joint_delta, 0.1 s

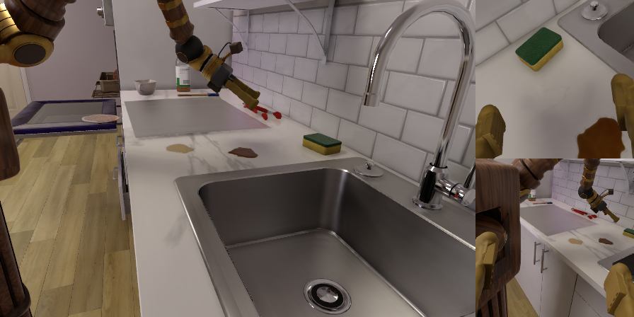R joints 137 45 33 111 30 -70 72, 352 -98 1199, -40 91 -7, 91 39 -17, 100. L joints 138 18 -60 118 134 -52 45, 372 650 1049, 69 45 -57, 55 -84 0, 100. Torso joints 420. Camera 858 -35 1210, -57 73 -37, 78 62 4

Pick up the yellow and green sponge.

R499499500499500499500500 L428499576365581689600500
